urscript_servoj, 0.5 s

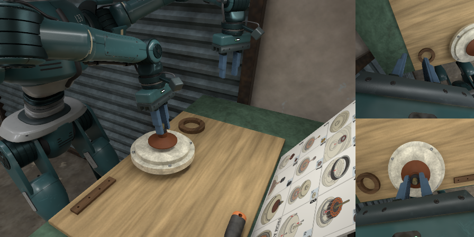R joints 105 7 -107 101 -89 73 91, 414 39 947, 19 1 -98, 2 -100 0, 23. L joints 124 46 -123 89 -67 84 5, 501 289 1046, 1 0 -100, -49 -87 0, 39. Torso joints 383. Base. Camera 759 -464 1318, -44 75 -49, 86 51 0
servoj([1.8400, 0.1292, -1.8693, 1.7548, -1.5480, 1.2658, 1.5945]) # right
rq_move(203) # right
servoj([2.1666, 0.8095, -2.1481, 1.5457, -1.1719, 1.4665, 0.0805]) # left
rq_move(166) # left
set_torso([0.383])
set_base([0.000, 0.000, 0.0000])

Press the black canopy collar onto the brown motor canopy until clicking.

servoj([1.8454, 0.1307, -1.8611, 1.7525, -1.5332, 1.2770, 1.5857]) # right
rq_move(255) # right
servoj([2.1691, 0.8100, -2.1477, 1.5471, -1.1714, 1.4681, 0.0814]) # left
set_base([0.000, 0.000, -0.0001])
